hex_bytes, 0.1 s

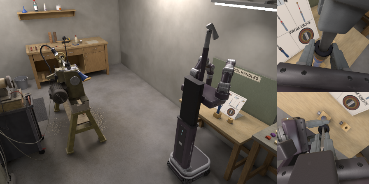R 1023 1156 2041, 2 99 13, 98 1 -21, 10. L 1025 1250 2038, 77 57 -29, -35 1 -94, 38. Base. Camera 1524, 0 49 87, 100 0 0

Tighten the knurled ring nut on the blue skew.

8047F880084E7FD567FFF7FF7FF806800800800FF8800800800
